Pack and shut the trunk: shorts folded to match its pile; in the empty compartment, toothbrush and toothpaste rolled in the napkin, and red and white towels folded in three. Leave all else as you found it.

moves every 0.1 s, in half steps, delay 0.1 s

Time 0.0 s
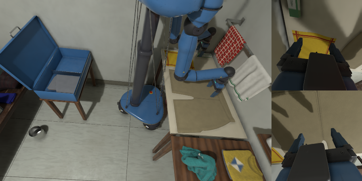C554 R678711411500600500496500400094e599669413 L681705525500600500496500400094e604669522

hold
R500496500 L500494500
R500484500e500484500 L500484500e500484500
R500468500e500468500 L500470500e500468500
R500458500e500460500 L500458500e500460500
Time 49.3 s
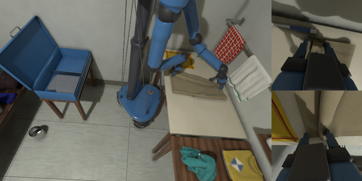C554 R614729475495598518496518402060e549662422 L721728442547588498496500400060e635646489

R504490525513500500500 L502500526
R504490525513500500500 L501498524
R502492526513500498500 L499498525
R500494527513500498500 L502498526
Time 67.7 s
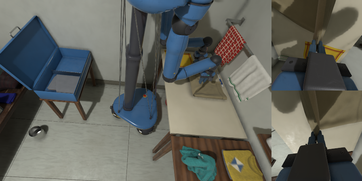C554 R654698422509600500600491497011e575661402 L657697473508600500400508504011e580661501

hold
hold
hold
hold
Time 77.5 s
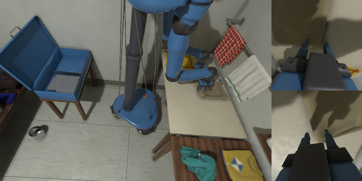C554 R667725421517599500599483496052e580660403 L668725467516599500401516504052e585660498

R500524500 L499524498
R500526500 L500524500
R500522500 L500522500
R500512500 L500514500
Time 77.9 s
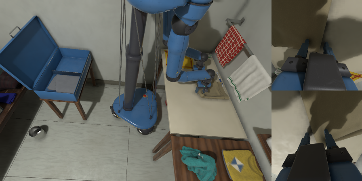C554 R667731422517599500598483496052e581660403 L668730467516599499401517504052e586659498

hold
hold
hold
hold
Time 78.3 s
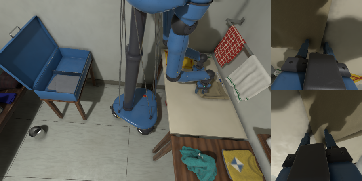C554 R667731422517599500598483496052e581660403 L668731467517599499401517504052e586659498

hold
hold
hold
hold
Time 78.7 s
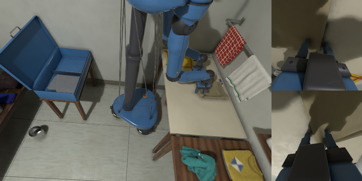C554 R667731422517599500598483496052e581660403 L668731467517599499401517504052e586659498

hold
hold
R504506500500500496460 L504504500500500496460
R509506500500500491460 L511504499500500491460
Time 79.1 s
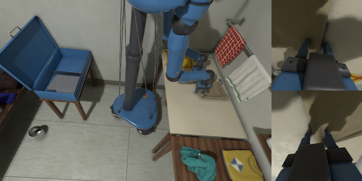C554 R667731422517599500598483496052e581660403 L668731467517599499402517504052e586659498

R515506499499500489460 L515504499499500489460
R521506498499500489460 L520504499499500489500
R517504498500500496466 L522504500500500491460
R511504499 L515502499501500497490
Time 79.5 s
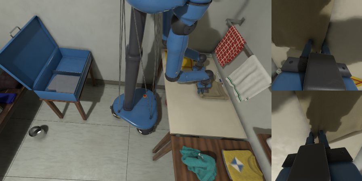C554 R670731421524597499597476496017e580660403 L671731467524597499403524504021e585660498

R506506499 L509502500500500500490
R502506499500500500500 L503504501500500500492
L501506502500500500493
L503504501500500500490
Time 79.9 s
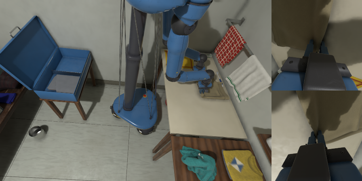C554 R672730422525597499597475496012e581660403 L672731467524597499403524503025e586660498

L503502501500500500490
L500502500501500502493
L500504500501500502493
L500504500500500500493
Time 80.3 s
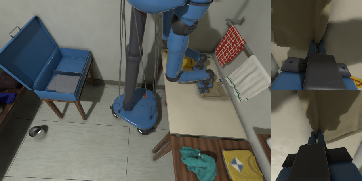C554 R672730422526597499597474497011e580660403 L672731467524597499403524503016e586660498

L501502502500500500492
L501502502501500502493
L500504500501500502494
L500504500501500502494
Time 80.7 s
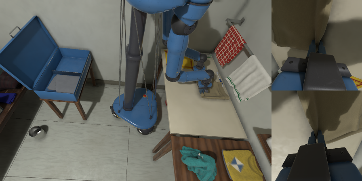C554 R672730422526597499597474497011e580660403 L672731467524597499403525503013e586660498

L501504502501500502493
hold
L500504500
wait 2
R498500496 L504492500
R501488497 L508480498
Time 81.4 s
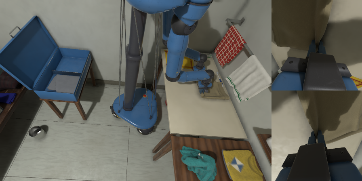C554 R672729422526597499597474497011e580660403 L672730467524597499403524503013e586660498

R503482496 L510474497500500500500
R505472497 L510470497
R508460498 L511460499
R513452498501500502500 L513452500501500502500
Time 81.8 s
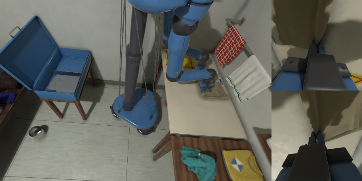C554 R673725421524597499597476497010e581660403 L674724467524597499403524503012e587659498

R515450499 L515450499
R516450501499500503500 L517450498499500503500
R515450499499500503500 L516452501
R515450499499500503500 L516450501501500502500
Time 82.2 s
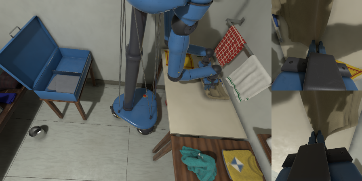C554 R676713421523597499597477496010e585659404 L678713466523597499403523503012e591658497

R515450499 L515450499502500504500
R513450500501500502500 L513450500
R506452499501500502500 L504452500
R497456499 L497456499
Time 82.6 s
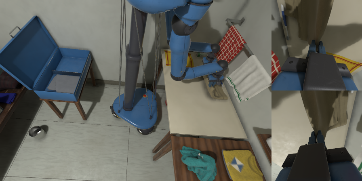C554 R679702421521598500598479496010e590658404 L681702466521598499402521504012e595657495

R494458501 L496458500
R494458501 L494458501
R494458501 L492458502
R494458501 L494458501
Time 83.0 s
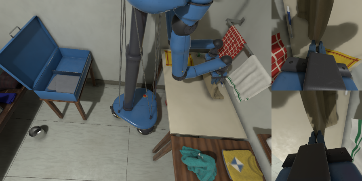C554 R678694421521598500598479496010e590658405 L680694466521598499402521504012e595656495

R494458501 L496458500
R495460498 L495460498
R497476499 L496476500
hold
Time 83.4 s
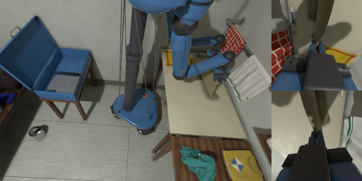C554 R677684421521598500598479496010e592657405 L679684466521598499402521504012e597656494

hold
hold
hold
hold
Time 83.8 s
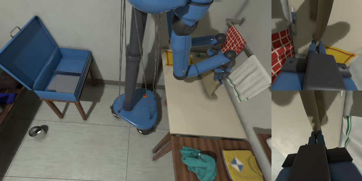C554 R677684421521598500598479496010e592657405 L678684466521598500402521504012e597656494

R497498499
R497496499 L498498501
hold
hold
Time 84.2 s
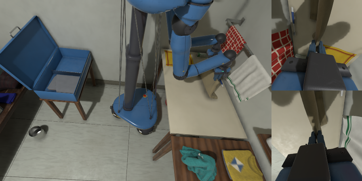C554 R677684421521598500598479496010e592657405 L678684466521598500402521504012e597656494

hold
L500498500
R500490500e500492500 L500490500e502492499
R499476498e500476500 L498476501e500476500
R497462499e500462500 L498460501e500462500
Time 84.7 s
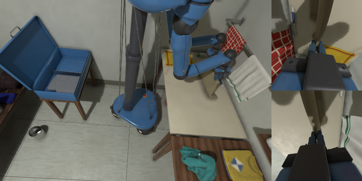C554 R677681421521598500598479496010e592655405 L679681466521598500402521504012e597653494

R498450501e503458501 L498450501e502456499
R498446501e505458502 L498448501e504458498
R500454500e503460501 L500454500e504460498
R500460500e500460500 L500458500e502460499
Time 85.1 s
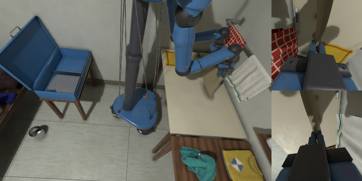C554 R677670421521598500598479496010e593645405 L678670466521598499402521504012e598644494

R499460498e500460500 L500460500e500460500
R499466498e497460499 L500466500e498460501
R498480501e495470498 L498482501e495470503
R498494501
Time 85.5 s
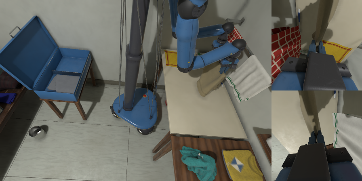C554 R677664421521598500598479496010e592637405 L679664466521598500402521504012e597636494

hold
hold
hold
hold
